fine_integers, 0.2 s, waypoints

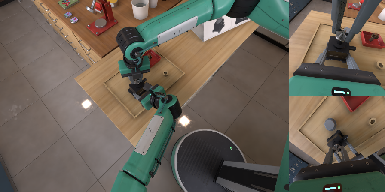R 672 -25 113, 0 1 -100, -69 -72 -1, 26. L 648 -19 40, 79 -20 -58, -24 -97 1, 62. Base. Camera 469 193 615, 24 -31 -92, -83 -55 -3
67198,-2522,11284,-29069,11712,29,2596,64805,-1876,4002,26740,-3272,13706,6177,0,0,0

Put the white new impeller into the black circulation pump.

67200,-2594,10781,-29071,11708,9,1296,64809,-1835,3995,26729,-3260,13724,4886,-12,-4,0
